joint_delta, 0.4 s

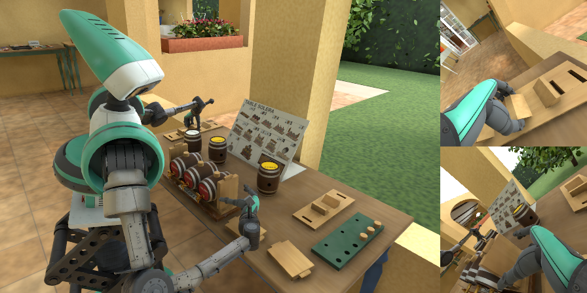R joints 4 44 -14 108 126 -48 -2, 418 -96 104, -30 95 -11, 95 30 0, 96, tips 15 -12 123, 24 104 125, 6 106 126, -10 40 66, -22 40 59. L joints 58 48 -12 36 5 -76 84, 506 730 30, 13 4 -99, 31 -95 0, 54, tips 15 -13 124, 21 -82 125, 4 -82 125, -13 -82 122, -28 -81 109. Torso joints 205. Base. Camera 60 -865 712, 32 84 -44, 94 -35 2

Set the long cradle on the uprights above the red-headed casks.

R499500501500501499499500t500500500i500502500m500500500r500500500l500500500 L498503502511501490499485t502470493i500517497m500510498r500504500l500504500 B500500500
